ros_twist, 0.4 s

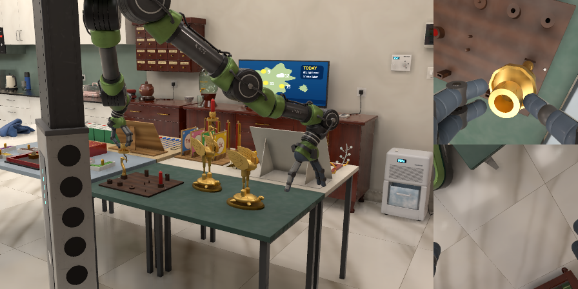R 629 -258 931, 0 0 -100, 100 0 0, 126, tips 0 -75 146, 12 74 147, -12 74 147. L 285 746 915, 18 -20 -96, -62 73 -27, 35, tips 0 26 145, 12 -26 146, -12 -26 147. Base. Camera -312 -1371 1377, 46 86 -21, 88 -47 1

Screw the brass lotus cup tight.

right_twist: {linear: {x: 0.000, y: 0.000, z: 0.000}, angular: {x: 0.00, y: 0.00, z: 0.00}}
right_gripper: {position: 0.126}
right_thumb: {thumb_x: 0.000, thumb_y: 0.000, thumb_z: 0.000}
right_index: {index_x: 0.000, index_y: 0.000, index_z: 0.000}
right_middle: {middle_x: 0.000, middle_y: 0.000, middle_z: 0.000}
left_twist: {linear: {x: -0.001, y: -0.005, z: 0.001}, angular: {x: -0.01, y: 0.02, z: 2.04}}
left_gripper: {position: 0.036}
left_thumb: {thumb_x: 0.000, thumb_y: 0.000, thumb_z: 0.000}
left_index: {index_x: 0.000, index_y: 0.000, index_z: 0.000}
left_middle: {middle_x: 0.000, middle_y: 0.000, middle_z: 0.000}
cmd_vel: {linear: {x: 0.000, y: 0.000}, angular: {z: 0.000}}
